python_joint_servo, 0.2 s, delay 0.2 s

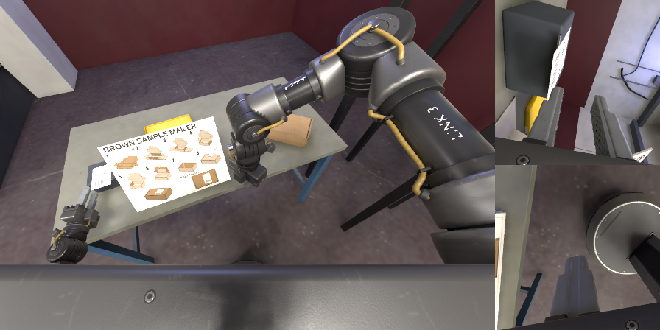R joints 99 -4 -117 105 -61 1 58, 416 1 214, 1 0 -100, -64 -77 0, 0. L joints 5 61 -82 71 75 -9 -9, 426 607 112, 98 17 -6, 6 3 100, 30. Torso joints 879. Base. Head 0 56. Camera 121 1 763, 56 0 -83, 0 -100 0
right.servo_j([1.728, -0.074, -2.037, 1.839, -1.071, 0.025, 1.012])
right.gripper.move(0.000)
left.servo_j([0.089, 1.069, -1.426, 1.242, 1.314, -0.153, -0.158])
left.gripper.move(0.030)
torso.move(0.879)
base.move(0.000, 0.000, 0.000)
head.move(0.000, 0.977)

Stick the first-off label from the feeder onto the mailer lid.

right.servo_j([1.728, -0.075, -2.037, 1.839, -1.072, 0.025, 1.013])
left.servo_j([0.151, 0.912, -1.340, 0.939, 1.188, -0.057, -0.048])
